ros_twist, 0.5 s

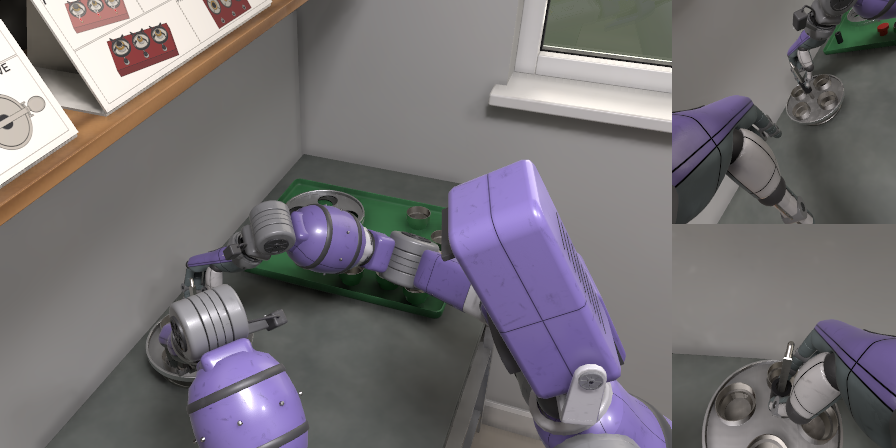R 643 -347 112, 27 32 -91, 77 -64 0, 9, tips 15 30 124, 15 63 125, 6 45 63, -10 43 56. L 580 -74 226, 1 0 -100, -50 86 -1, 66, tips 15 9 124, 15 -101 125, 6 -44 74, -10 -40 66. Base. Camera 406 614 952, -1 -82 -57, -100 1 0

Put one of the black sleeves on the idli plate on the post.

right_twist: {linear: {x: -0.001, y: -0.001, z: -0.062}, angular: {x: 0.00, y: 0.00, z: 0.00}}
right_gripper: {position: 0.011}
right_thumb: {thumb_x: -0.002, thumb_y: -0.027, thumb_z: 0.006}
right_index: {index_x: -0.004, index_y: 0.024, index_z: 0.006}
right_middle: {middle_x: 0.000, middle_y: 0.000, middle_z: 0.000}
right_ring: {ring_x: 0.000, ring_y: 0.000, ring_z: 0.000}
left_twist: {linear: {x: 0.000, y: 0.000, z: 0.000}, angular: {x: 0.00, y: 0.00, z: 0.00}}
left_gripper: {position: 0.066}
left_thumb: {thumb_x: 0.000, thumb_y: 0.000, thumb_z: 0.000}
left_index: {index_x: 0.000, index_y: 0.000, index_z: 0.000}
left_middle: {middle_x: 0.000, middle_y: 0.000, middle_z: 0.000}
left_ring: {ring_x: 0.000, ring_y: 0.000, ring_z: 0.000}
cmd_vel: {linear: {x: 0.000, y: 0.000}, angular: {z: 0.000}}
